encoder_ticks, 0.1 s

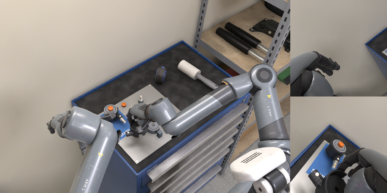R joints 107 61 -91 124 70 -74 95, 550 -31 77, 1 0 -100, 100 -6 1, 34, tips 17 12 123, 26 78 125, 6 45 63, -13 42 57. L joints 85 86 -39 116 92 -96 51, 522 243 286, 0 0 -100, -100 0 0, 96, tips 17 13 122, 29 -106 123, 6 -107 125, -18 -107 121. Torso joints 598. Base. Camera -6 448 1100, 48 -44 -76, -64 -76 4
3261,2740,1010,3461,2840,1207,3124,34,17,12,123,26,78,125,6,45,63,-13,42,57,3013,3031,1605,3363,3092,958,2629,96,17,13,122,29,-106,123,6,-107,125,-18,-107,121,598,0,0,2048

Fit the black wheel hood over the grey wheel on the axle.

3238,2803,1017,3471,2851,1333,2922,19,19,32,121,24,58,121,6,45,64,-13,41,57,3013,3031,1605,3363,3092,958,2629,96,17,13,122,29,-106,123,6,-107,125,-18,-107,121,599,0,0,2048
